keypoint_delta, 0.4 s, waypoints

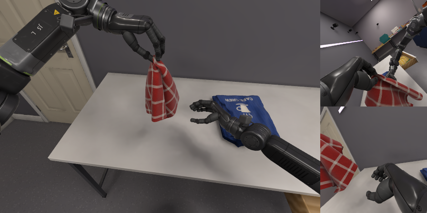R 134 438 401, -89 40 20, 9 -27 96, 44, tips 15 17 124, 21 76 125, 4 76 125, -12 77 121, -28 79 109. L -16 192 388, 50 86 -8, -85 51 13, 1, tips 15 -41 123, 20 -56 125, 4 -57 125, -12 -52 122, -27 -54 109. Base. Head -3 45. Camera 1486, 0 71 71, 100 0 0

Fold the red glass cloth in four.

R493541457483452542510471531t500501500i500500500m500499500r500500500l501499500 L492480503524487499515489501t501487495i500508497m500505498r500500500l500500500 B500500500
